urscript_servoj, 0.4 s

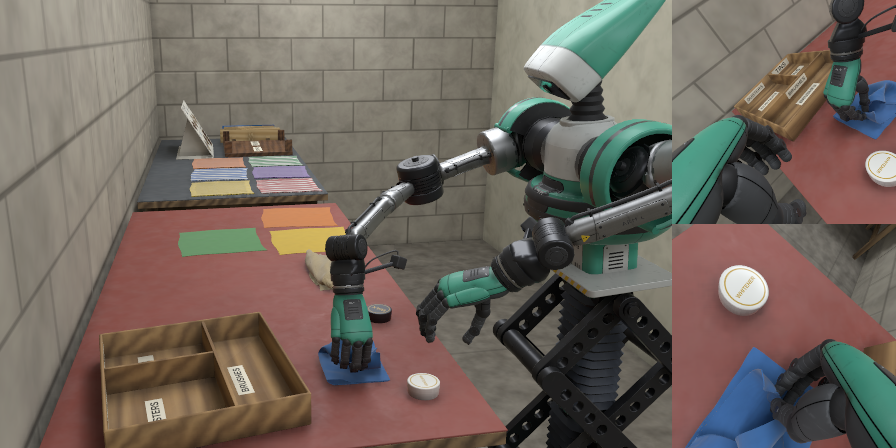R joints 79 -1 -93 52 92 -63 -40, 513 92 27, 0 -31 -95, 0 95 -31, 0, tips 17 44 122, 22 59 126, 5 56 125, -13 52 122, -27 54 110. L joints 30 114 -44 129 112 -16 -7, 408 314 185, 11 -21 -97, -93 34 -17, 42, tips 15 -19 124, 21 -75 125, 4 -75 125, -12 -76 122, -28 -78 109. Torso joints 279. Base. Camera 741 1238 641, -15 -95 -28, -99 16 0
servoj([1.3841, -0.0095, -1.6215, 0.9039, 1.5986, -1.1033, -0.7065]) # right
rq_move(255) # right
set_thumb([0.017, 0.044, 0.122]) # right
set_index([0.022, 0.059, 0.126]) # right
set_middle([0.005, 0.056, 0.125]) # right
set_ring([-0.013, 0.052, 0.122]) # right
set_little([-0.027, 0.054, 0.110]) # right
servoj([0.5179, 1.9854, -0.7661, 2.2573, 1.9585, -0.2862, -0.1142]) # left
rq_move(144) # left
set_thumb([0.015, -0.019, 0.124]) # left
set_index([0.021, -0.075, 0.125]) # left
set_middle([0.004, -0.075, 0.125]) # left
set_ring([-0.012, -0.076, 0.122]) # left
set_little([-0.028, -0.078, 0.109]) # left
set_torso([0.279])
set_base([0.000, 0.000, 0.0000])

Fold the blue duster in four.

servoj([1.4024, 0.0635, -1.5988, 1.0086, 1.5980, -1.1007, -0.6807]) # right
set_thumb([0.018, 0.060, 0.114]) # right
set_index([0.020, 0.043, 0.120]) # right
set_middle([0.004, 0.051, 0.122]) # right
servoj([0.5169, 1.9857, -0.7650, 2.2579, 1.9574, -0.2858, -0.1126]) # left
set_thumb([0.015, -0.018, 0.124]) # left
set_index([0.021, -0.076, 0.125]) # left
set_base([0.000, 0.000, 0.0001])
